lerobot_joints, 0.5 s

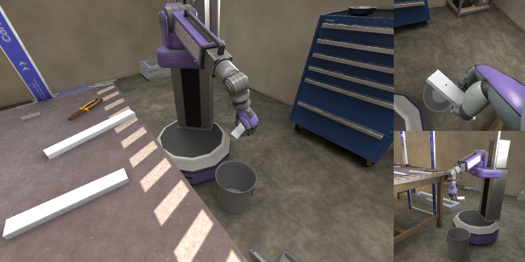R joints -39 72 55 17 -68 -31, 400 358 650, -35 -31 -88, 30 86 -42, 31, tips 15 21 122, 20 67 123, 4 67 123, -13 65 120, -28 64 108. Torso joints 535. Camera 1075 328 1136, -77 -20 -60, -21 98 -5
{"j1.pos": -38.5, "j2.pos": 72.2, "j3.pos": 55.4, "j4.pos": 16.9, "j5.pos": -67.7, "j6.pos": -31.2, "grip.pos": 33, "thumb_x.pos": 15.0, "thumb_y.pos": 21.5, "thumb_z.pos": 122.1, "index_x.pos": 20.4, "index_y.pos": 67.4, "index_z.pos": 123.0, "middle_x.pos": 3.6, "middle_y.pos": 66.6, "middle_z.pos": 122.8, "ring_x.pos": -12.9, "ring_y.pos": 64.9, "ring_z.pos": 119.9, "little_x.pos": -27.6, "little_y.pos": 63.7, "little_z.pos": 107.8, "t1.pos": 534.9}

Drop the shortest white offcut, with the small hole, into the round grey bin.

{"j1.pos": -40.8, "j2.pos": 60.4, "j3.pos": 115.1, "j4.pos": 20.3, "j5.pos": -61.8, "j6.pos": -43.5, "grip.pos": 17, "thumb_x.pos": 13.7, "thumb_y.pos": 44.5, "thumb_z.pos": 115.1, "index_x.pos": 20.2, "index_y.pos": 54.6, "index_z.pos": 119.9, "middle_x.pos": 4.1, "middle_y.pos": 60.9, "middle_z.pos": 120.7, "ring_x.pos": -12.0, "ring_y.pos": 59.6, "ring_z.pos": 118.5, "little_x.pos": -27.5, "little_y.pos": 63.7, "little_z.pos": 107.6, "t1.pos": 534.9}
